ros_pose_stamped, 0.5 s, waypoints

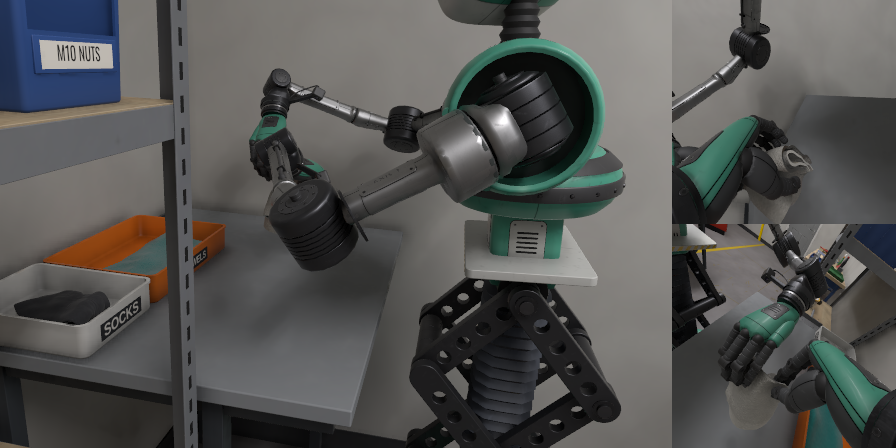R 477 -195 212, -14 -1 -99, -5 100 0, 4, tips 17 31 125, 22 49 125, 6 52 127, -12 47 122, -28 49 109. L 408 -176 160, 19 -40 -90, 40 87 -30, 53, tips 15 -13 125, 21 -81 125, 4 -82 125, -12 -82 121, -28 -83 109. Base. Camera 106 942 470, 20 -94 -29, -97 -22 5
right_pose: {position: {x: 0.4770, y: -0.1955, z: 0.2121}, orientation: {x: 0.027, y: -0.997, z: 0.002, w: 0.069}}
right_gripper: {position: 0.0043}
right_thumb: {thumb_x: 0.0170, thumb_y: 0.0314, thumb_z: 0.1248}
right_index: {index_x: 0.0218, index_y: 0.0494, index_z: 0.1254}
right_middle: {middle_x: 0.0058, middle_y: 0.0520, middle_z: 0.1271}
right_ring: {ring_x: -0.0125, ring_y: 0.0473, ring_z: 0.1219}
right_little: {little_x: -0.0279, little_y: 0.0491, little_z: 0.1091}
left_pose: {position: {x: 0.4082, y: -0.1763, z: 0.1596}, orientation: {x: 0.182, y: 0.956, z: -0.185, w: 0.135}}
left_gripper: {position: 0.0533}
left_thumb: {thumb_x: 0.0146, thumb_y: -0.0130, thumb_z: 0.1246}
left_index: {index_x: 0.0210, index_y: -0.0810, index_z: 0.1251}
left_middle: {middle_x: 0.0040, middle_y: -0.0817, middle_z: 0.1255}
left_ring: {ring_x: -0.0123, ring_y: -0.0822, ring_z: 0.1214}
left_little: {little_x: -0.0277, little_y: -0.0835, little_z: 0.1095}
base: {forward: 0.0000, left: 0.0000, turn_left: 0.000}

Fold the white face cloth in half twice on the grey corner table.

right_pose: {position: {x: 0.4769, y: -0.1953, z: 0.2123}, orientation: {x: 0.027, y: -0.997, z: 0.002, w: 0.069}}
right_gripper: {position: 0.0000}
right_thumb: {thumb_x: 0.0207, thumb_y: 0.0722, thumb_z: 0.1047}
right_index: {index_x: 0.0178, index_y: 0.0264, index_z: 0.1133}
right_middle: {middle_x: 0.0049, middle_y: 0.0380, middle_z: 0.1198}
right_little: {little_x: -0.0278, little_y: 0.0496, little_z: 0.1090}
left_pose: {position: {x: 0.4080, y: -0.1758, z: 0.1596}, orientation: {x: 0.182, y: 0.956, z: -0.185, w: 0.134}}
left_gripper: {position: 0.0430}
left_thumb: {thumb_x: 0.0146, thumb_y: -0.0189, thumb_z: 0.1246}
left_index: {index_x: 0.0210, index_y: -0.0760, index_z: 0.1251}
left_middle: {middle_x: 0.0040, middle_y: -0.0767, middle_z: 0.1255}
left_ring: {ring_x: -0.0123, ring_y: -0.0772, ring_z: 0.1214}
left_little: {little_x: -0.0277, little_y: -0.0795, little_z: 0.1095}
